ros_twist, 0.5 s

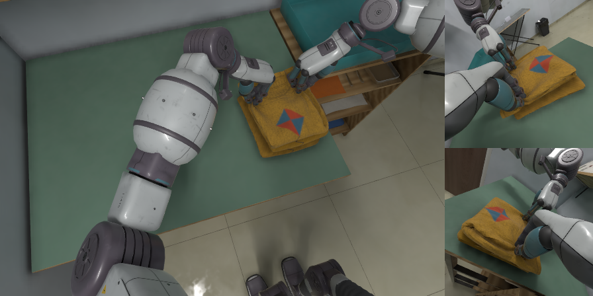R 609 -156 72, 0 8 -100, 6 99 8, 0, tips 19 50 154, 25 67 156, 6 64 155. L 625 -2 70, 0 -3 -100, 0 100 -3, 0, tips 22 -50 154, 34 -63 155, 6 -62 155. Base. Camera 259 241 721, 35 -15 -93, -34 -94 2

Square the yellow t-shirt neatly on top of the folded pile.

right_twist: {linear: {x: 0.004, y: -0.002, z: 0.019}, angular: {x: 0.00, y: 0.00, z: 0.00}}
right_gripper: {position: 0.000}
right_thumb: {thumb_x: 0.000, thumb_y: 0.000, thumb_z: 0.000}
right_index: {index_x: 0.000, index_y: 0.000, index_z: 0.000}
right_middle: {middle_x: 0.000, middle_y: 0.000, middle_z: 0.000}
left_twist: {linear: {x: 0.004, y: -0.001, z: 0.020}, angular: {x: 0.00, y: 0.00, z: 0.00}}
left_gripper: {position: 0.000}
left_thumb: {thumb_x: 0.000, thumb_y: 0.000, thumb_z: 0.000}
left_index: {index_x: 0.000, index_y: 0.000, index_z: 0.000}
left_middle: {middle_x: 0.000, middle_y: 0.000, middle_z: 0.000}
cmd_vel: {linear: {x: 0.000, y: 0.000}, angular: {z: 0.000}}
